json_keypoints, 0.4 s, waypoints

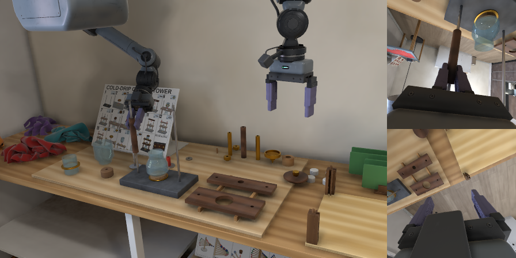R 303 -461 346, 0 0 -100, 0 -100 0, 94. L 214 105 223, -70 -38 -60, 49 -87 -1, 21. Base. Camera -488 -912 611, 66 67 -33, 70 -72 -7
{"right": {"points": [302.8, -461.2, 466.0, 302.7, -404.2, 346.0, 302.7, -518.2, 346.0]}, "left": {"points": [298.2, 150.4, 295.7, 224.2, 86.7, 223.0, 204.5, 122.3, 223.3]}, "base": [0.0, 0.0, 0.000]}

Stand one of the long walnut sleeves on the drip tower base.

{"right": {"points": [302.9, -461.2, 466.3, 302.9, -404.2, 346.4, 302.9, -518.2, 346.3]}, "left": {"points": [297.5, 150.3, 234.2, 218.7, 95.7, 161.3, 209.0, 113.2, 161.5]}, "base": [-0.1, 0.1, 0.000]}
